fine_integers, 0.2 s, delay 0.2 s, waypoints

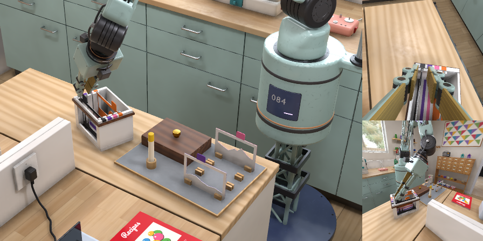R 620 -503 172, -22 -52 -83, -92 39 0, 22. Base. Camera 1880 652 1210, -70 -43 -57, -54 84 2
62014,-50334,17228,14434,-21736,4489,2200,0,0,0

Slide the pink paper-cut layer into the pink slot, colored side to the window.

61006,-45044,20228,16887,-20362,4612,2200,-2,29,-1
